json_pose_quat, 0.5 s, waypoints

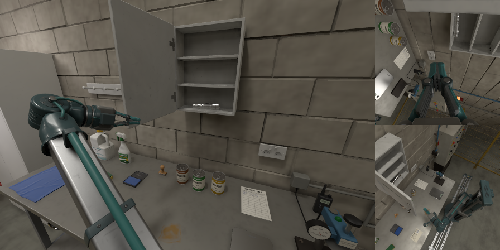R 441 568 560, 89 -34 -31, 32 -4 95, 0. Base. Head 22 19. Camera 41 204 723, 88 35 -33, 37 -93 0
{"arm": {"position": [0.441, 0.568, 0.560], "rotation": [0.496, 0.649, 0.485, 0.311], "gripper": 0.000}, "base": [0.000, 0.000, 0.000], "head": [0.378, 0.339]}

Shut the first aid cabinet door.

{"arm": {"position": [0.455, 0.690, 0.561], "rotation": [0.566, 0.638, 0.421, 0.310]}, "head": [0.381, 0.338]}
